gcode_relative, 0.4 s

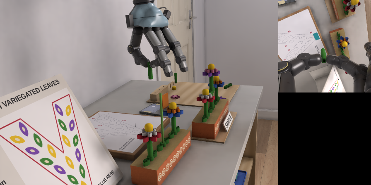R 573 544 238, -6 2 -100, -93 36 6, 8, tips 0 -18 158, 30 100 174, 0 13 160, -30 100 174. Camera 167 1375 442, 46 -84 -29, -89 -46 -7

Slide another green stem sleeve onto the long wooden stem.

G91 G1 X-26.9 Y87.2 Z15.5 A0.2 B0.1 C1.0 S0.0
